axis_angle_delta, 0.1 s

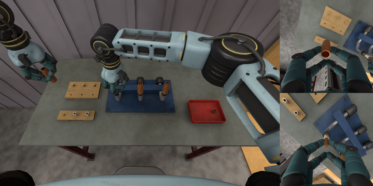R 444 96 184, 0 0 -100, 79 -62 0, 5, tips 19 -10 130, 19 11 130, -19 6 129, -19 -4 128. L 439 337 263, 0 0 -100, 39 -92 0, 16, tips 19 15 130, 19 -17 130, -19 -4 127, -19 5 127. Base. Head 0 57. Camera 124 3 633, 55 0 -84, 0 -100 0

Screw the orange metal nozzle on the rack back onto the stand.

right position: -0.6 1.0 0.0; rotation: 0.00 0.00 -1.00 38.0; gripper: 0.0; thumb: 0.0 2.3 -1.3; index: 0.0 -3.3 -2.2; middle: 0.0 -2.9 -2.0; ring: 0.0 2.8 -2.1
left position: 0.0 0.0 0.0; gripper: 0.1; thumb: 0.0 -3.0 -1.7; index: 0.0 4.5 -3.3; middle: 0.0 3.0 -2.5; ring: 0.0 -3.0 -2.4
base: 0.0 0.0 0.0
